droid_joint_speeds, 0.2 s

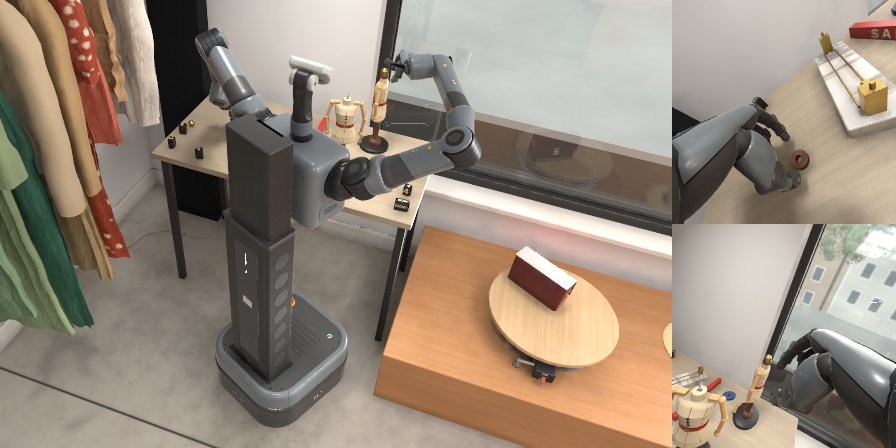R joints 120 78 -90 106 -63 36 -151, 510 26 473, 14 47 -87, 80 46 38, 18, tips 16 23 123, 26 70 125, 6 44 75, -13 40 67. L joints -4 130 -59 100 -126 -12 -100, 317 631 46, 4 -1 -100, -90 -44 -4, 30, tips 17 -15 123, 26 -78 124, 6 -44 75, -13 -41 66. Torso joints 577. Base. Camera -967 -1007 1428, 57 47 -68, 69 -72 8

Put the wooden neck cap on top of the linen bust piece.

[0.01, -0.01, 0.00, 0.00, -0.01, 0.00, 0.02, 0.82, 0.000, 0.000, 0.000, 0.000, 0.000, 0.000, 0.000, 0.000, 0.000, 0.000, 0.000, 0.000, -0.01, -0.01, 0.00, -0.01, -0.01, -0.01, 0.01, 0.69, 0.000, 0.000, 0.000, 0.000, 0.000, 0.000, 0.000, 0.000, 0.000, 0.000, 0.000, 0.000, 0.000, 0.000, 0.000, 0.00]
